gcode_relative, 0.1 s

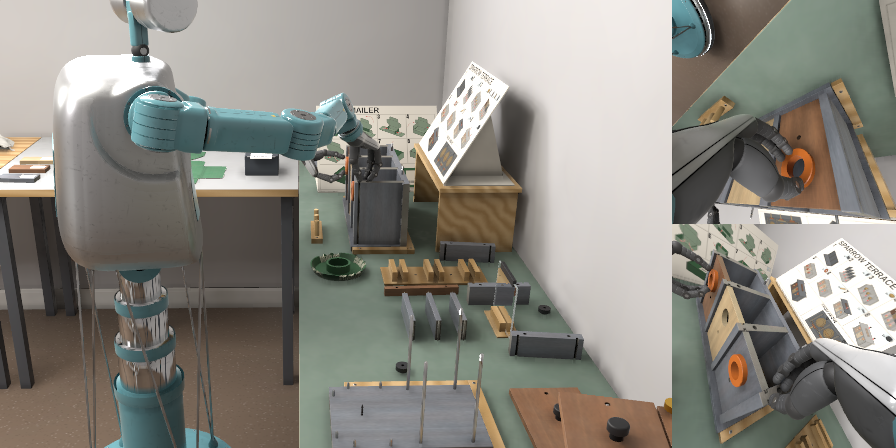R 603 80 209, 0 0 -100, 96 30 0, 13, tips 15 33 124, 24 61 125, 6 61 125. L 650 383 150, 95 -30 0, 15 47 87, 34, tips 15 -22 124, 24 -71 125, 6 -71 125. Base. Camera -106 -1635 788, 32 88 -36, 94 -34 2

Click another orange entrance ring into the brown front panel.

T1 G91 G1 X0.0 Y0.0 Z0.0 A0.0 B0.0 C0.0 S14.9
T2 G91 G1 X3.0 Y-0.9 Z0.2 A0.0 B0.0 C0.0 S31.1
T2 M100 (thumb) -0.5 1.4 0.3
